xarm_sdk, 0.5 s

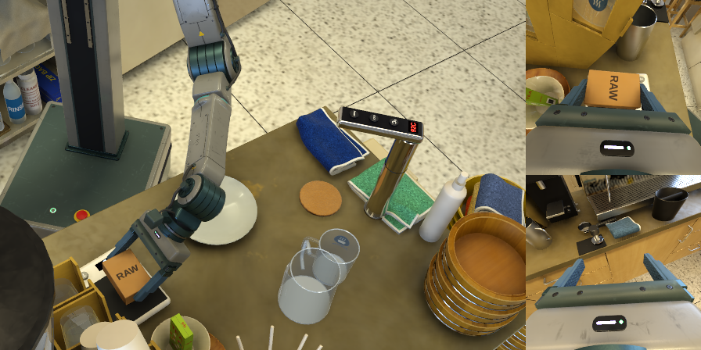R 701 -251 168, 77 39 -50, 44 -90 -2, 110. L 681 346 91, 53 -53 -66, -71 -71 0, 89. Camera 1280 550 1214, -63 1 -78, -15 98 13
right.set_servo_cartesian([700.6, -250.8, 168.2, -177.5, -60.0, 24.0])
right.set_gripper_position(850)
left.set_servo_cartesian([680.6, 345.5, 91.3, 179.9, -48.7, -44.9])
left.set_gripper_position(690)

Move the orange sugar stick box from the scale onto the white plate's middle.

right.set_servo_cartesian([700.6, -250.8, 168.2, -177.5, -60.1, 24.0])
left.set_servo_cartesian([631.0, 371.3, 96.0, 180.0, -48.9, -42.8])
left.set_gripper_position(680)
